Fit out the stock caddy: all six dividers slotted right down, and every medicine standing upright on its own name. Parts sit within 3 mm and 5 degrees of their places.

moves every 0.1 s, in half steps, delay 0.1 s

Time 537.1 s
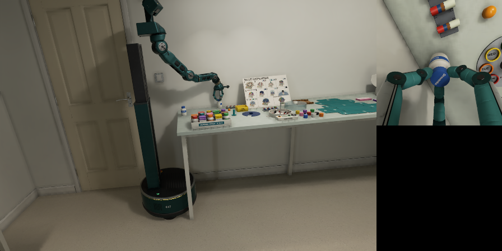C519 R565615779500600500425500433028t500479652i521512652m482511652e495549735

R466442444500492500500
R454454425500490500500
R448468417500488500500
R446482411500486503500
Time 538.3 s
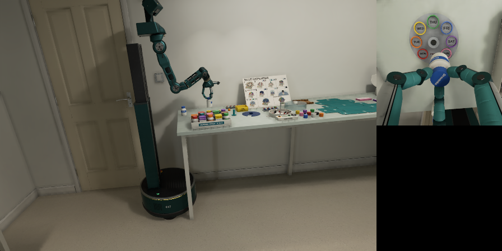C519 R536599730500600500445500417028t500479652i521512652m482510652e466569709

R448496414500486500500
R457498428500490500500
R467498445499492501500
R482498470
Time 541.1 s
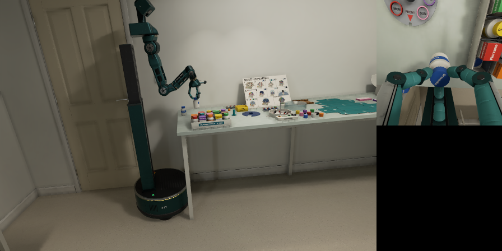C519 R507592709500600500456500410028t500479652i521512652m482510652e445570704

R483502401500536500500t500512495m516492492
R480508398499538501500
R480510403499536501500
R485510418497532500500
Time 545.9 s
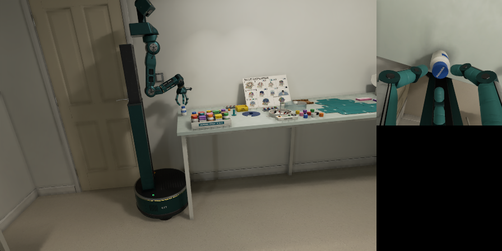C519 R477610739500600500486500401046t500469652i527516652m473516653e415570701

hold
R499510499
R499520499
R500526497
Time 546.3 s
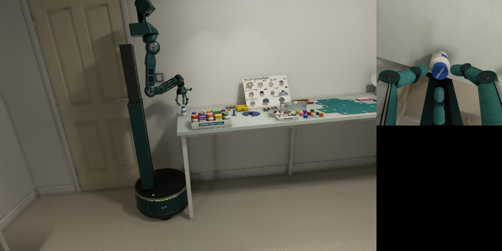C519 R477611739500600500486500401046t500469652i527516652m473516653e414570701

R500528497t500503500i498499500m503498500
R500520500t500505500i496497500m505497500
R500512500t500505500
Rt500505500i496497500m505497500
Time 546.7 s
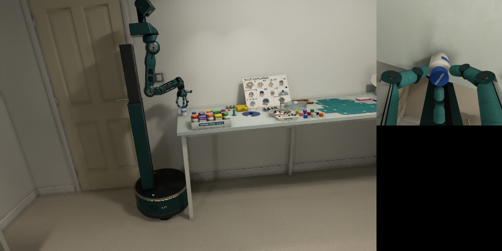C519 R477616739500600500486500401039t500472652i524514653m476514653e413570701

Rt500505500i496497500m505497500
Rt500505500i496497500m505497500
Rt500501500i495497500m501499500
Rt500503498i496498498m505497497
Rt500508496i490494495m511494494
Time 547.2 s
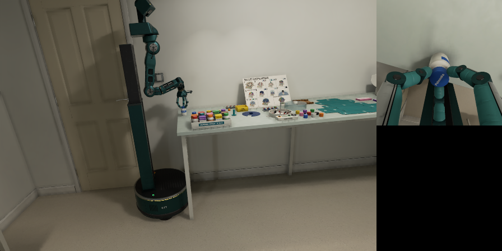C519 R477616739500600500486500401031t500476653i521512653m480512653e413570701

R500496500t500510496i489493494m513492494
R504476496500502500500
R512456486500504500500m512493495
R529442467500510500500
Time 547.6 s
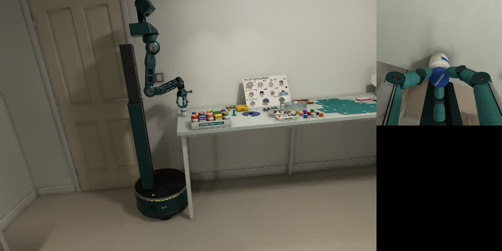C519 R478614738500600500485500401028t500477652i520511652m481511652e413570701

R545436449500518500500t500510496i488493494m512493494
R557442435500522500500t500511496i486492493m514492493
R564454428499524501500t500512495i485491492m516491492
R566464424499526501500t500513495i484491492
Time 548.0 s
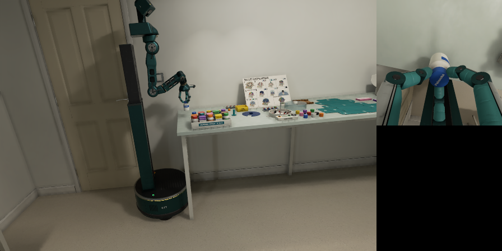C519 R486602728500600501474501403028t500478652i520511652m481511652e422571706

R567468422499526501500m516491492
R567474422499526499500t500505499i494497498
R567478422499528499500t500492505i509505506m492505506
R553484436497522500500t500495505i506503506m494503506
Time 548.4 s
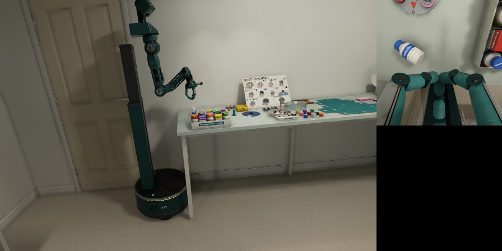C519 R501595712500600501456501410000t500490648i507504646m494503646e438571705

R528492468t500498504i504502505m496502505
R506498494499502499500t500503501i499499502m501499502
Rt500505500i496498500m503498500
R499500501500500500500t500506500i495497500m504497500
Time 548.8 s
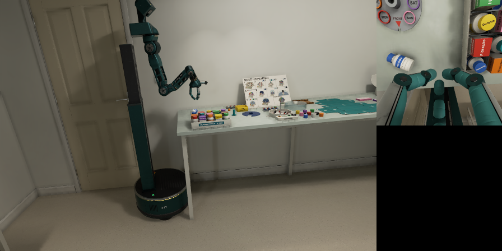C519 R509593703500600500447500415011t500486653i512507653m489507653e445570703

Rt500505500i495497500m504497500
Rt500501500i501500500m499500500
R501508513501498499500t500491500i507504500m493504500
R498518532503498497500t500486500i512507500m488507500
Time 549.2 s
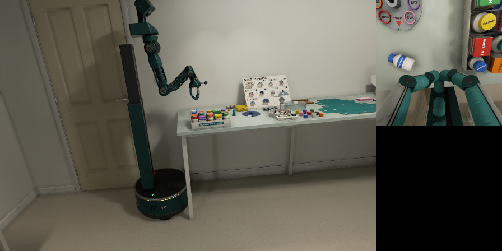C519 R508593704500600500447500415002t500491653i508505653m492505653e445570703

R496532556507496496500t500482500i515508500m485509500
R494542575509494495500t500482500i516509500m484509500
R496548583510492493500t500487500i512507500m487507500
R496548583510492493500
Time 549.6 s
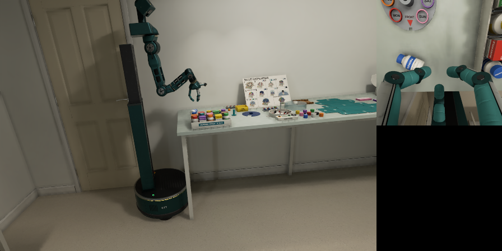C519 R508599715502600504450505414038t500472653i523513653m477513652e439571705

R496548583513492493500
R496548583513492493500
R495550585511492495500
R496548583510492493500
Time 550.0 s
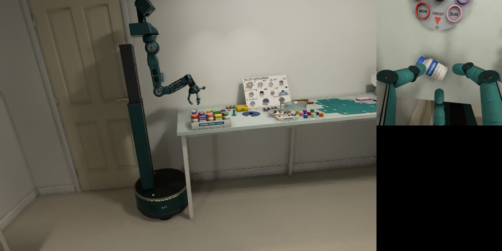C519 R507609733506599512455514412054t500465653i530517653m469518653e432571707

R498542574510494493500
R499532557510496496500
R499520534
hold
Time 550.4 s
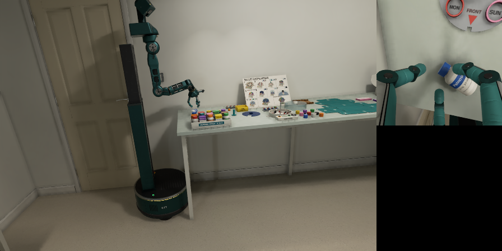C519 R506619749509598519460521411054t500465653i530518653m469518653e430571707

R500500503501500499500
hold
hold
R503504497501502499500
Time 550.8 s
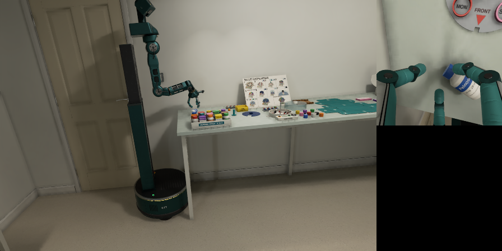C519 R506619751509597520460522411054t500465653i530518653m469518653e430571706

R504512496501508499500
R504522496
R501530499
R501534499
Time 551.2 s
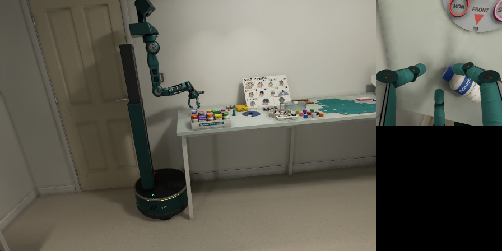C519 R506622750510597521457523413054t500465653i530518653m469518653e429571706

R500536500
R501528501
R500516500
R500506500
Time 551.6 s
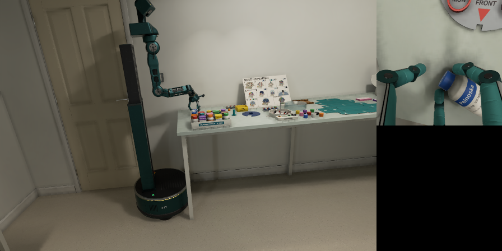C519 R507629750510597521457523413054t500465653i530518653m469518653e429571706

hold
hold
Rt500505500i496498500m504498500
Rt500506500i491495500m509495500
Rt500506500i495497500m506497500
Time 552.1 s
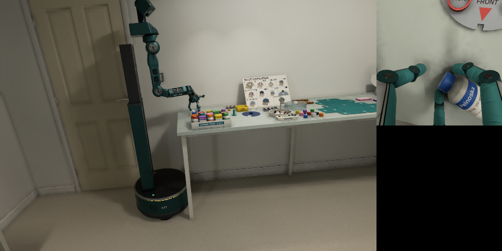C519 R507630750511597521457523413052t500466653i530517653m470517653e429571706

Rt500506500i495497500m505497500
Rt500503499i497498499m503498499
Rt500506498i492495497m508495497
Rt500509496i486492494m514492494
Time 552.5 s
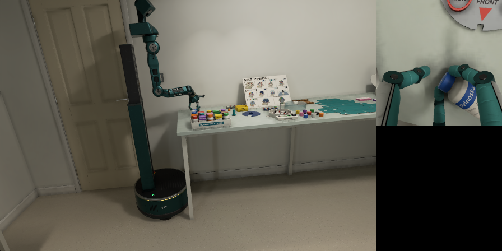C519 R507630750511597521457523413038t500474653i524514653m476514653e429571706

Rt500511495i484491492m516491492
Rt500507497
Rt500502499m514492493
Ri486492493m513492494
